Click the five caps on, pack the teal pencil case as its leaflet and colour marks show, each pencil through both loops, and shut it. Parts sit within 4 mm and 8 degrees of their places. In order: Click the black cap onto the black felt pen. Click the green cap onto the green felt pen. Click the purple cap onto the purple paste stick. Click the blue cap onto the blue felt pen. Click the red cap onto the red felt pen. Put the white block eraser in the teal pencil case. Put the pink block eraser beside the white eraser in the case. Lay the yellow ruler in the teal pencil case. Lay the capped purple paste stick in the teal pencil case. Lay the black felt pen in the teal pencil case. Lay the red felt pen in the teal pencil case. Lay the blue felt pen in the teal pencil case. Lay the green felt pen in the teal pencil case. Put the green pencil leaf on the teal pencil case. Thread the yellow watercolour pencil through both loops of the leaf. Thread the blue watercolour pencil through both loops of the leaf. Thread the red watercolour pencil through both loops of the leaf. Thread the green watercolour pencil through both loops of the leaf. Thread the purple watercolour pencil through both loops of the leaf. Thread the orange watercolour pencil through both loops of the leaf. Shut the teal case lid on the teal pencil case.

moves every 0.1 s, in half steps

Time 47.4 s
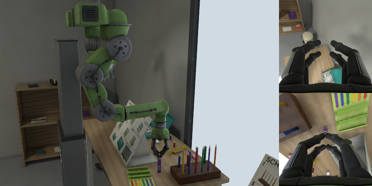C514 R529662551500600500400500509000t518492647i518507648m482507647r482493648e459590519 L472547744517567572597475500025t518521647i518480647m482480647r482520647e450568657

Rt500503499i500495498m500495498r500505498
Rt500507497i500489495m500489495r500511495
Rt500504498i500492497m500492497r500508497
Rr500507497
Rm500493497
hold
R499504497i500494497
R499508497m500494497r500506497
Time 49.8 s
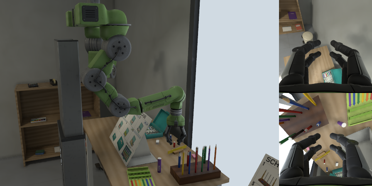C514 R551643552499600499401500510024t519479647i518520647m482520646r482480646e476587527 L472547745517567572597475500025t518521647i518480647m482480647r482520647e450568657

R590444476
R588448461500504500500
R581454445500506500500
R572460430
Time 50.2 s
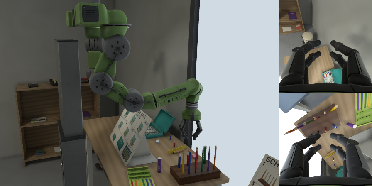C514 R568633544498600499401499513025t519479647i518520647m482520646r482480646e493582530 L472547745517567572597475500025t518521647i518480647m482480647r482520647e450568657

R565462420498504499500
R562464414498506499500
R556462411498506499500
R550460411500506500500
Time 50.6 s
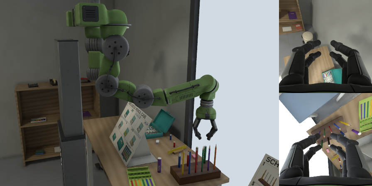C514 R581626526498600499401498517025t519479647i518520647m482520646r482480646e505577527 L472547744517567572597475500025t518521647i518480647m482480647r482520647e450568657

R544456408500506500500
R539456406498506499500
R534456403499506497500
R523458403501506498500
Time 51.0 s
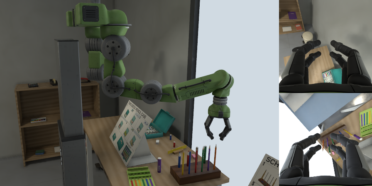C514 R589617507498600499402498521025t519479647i518520647m482520646r482480646e515570521 L472547744517567572597475500025t518521647i518480647m482480647r482520647e450568657

R497472402501506498500
R469490404499506497500
R442512420499506497500
R431524440499506497500
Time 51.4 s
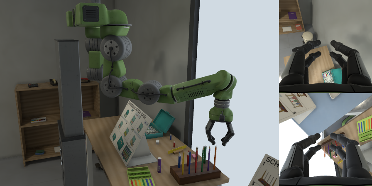C514 R583616489500600500403500525025t519479647i518520647m482520646r482480646e513569514 L472547744517567572597475500025t518521647i518480647m482480647r482520647e450568657

R436526462
R455518477500502500500
R478510490
hold
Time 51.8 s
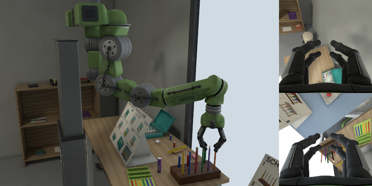C514 R575619485500600500404500527025t519479647i518520647m482520646r482480646e505572514 L472547744517567572597475500025t518521647i518480647m482480647r482520647e450568657

hold
hold
hold
hold
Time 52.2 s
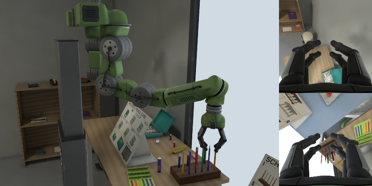C514 R575620485500600500404500527025t519479647i518520647m482520646r482480646e505572514 L472547744517567572597475500025t518521647i518480647m482480647r482520647e450568657

R496498500
R496498500
hold
hold
R498500499
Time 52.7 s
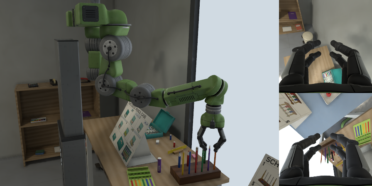C514 R575620485500600500404500527025t519479647i518520647m482520646r482480646e505572514 L472547744517567572597475500025t518521647i518480647m482480647r482520647e450568657

hold
B500503502
B501512509
B501525519
B502538530
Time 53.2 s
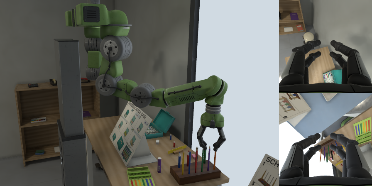C514 R576621491500600501403499524025t519479647i518520647m482520646r482480646e505572520 L467545747515567573597476502025t518521647i518480647m482480647r482520647e446568662

B502548537
B502555543
B502558545
B502558546
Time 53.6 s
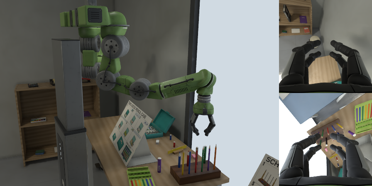C514 R575619530500600500401500513025t519479647i518520647m482520646r482480646e502572548 L437547772507568573596476513025t518521647i518480647m482480647r482520647e427568682

B502554542
B501546536
B501536528
B501524519
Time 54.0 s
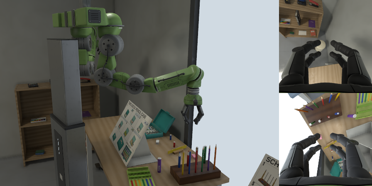C514 R571619563500600499400500502025t519479647i518520647m482520646r482480646e497572573 L408547789500567574594475523025t518521647i518480647m482480647r482520647e409568698

B501512510
B503508507
B506516513
B510530524
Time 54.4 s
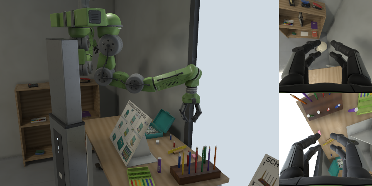C514 R571620571500600500400500499025t519479647i518520647m482520646r482480646e496572581 L402546791497567574593475526025t518521647i518480647m482480647r482520647e404568703

B513543533
B516552540
B517557544
B518559546
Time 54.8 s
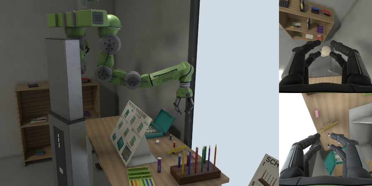C514 R567619609500600500401500488025t519479647i518520647m482520646r482480646e491572608 L374547810489568573590476536025t518521647i518480647m482480647r482520647e386568720

B517556544
B515550539
B512540532
B509529523
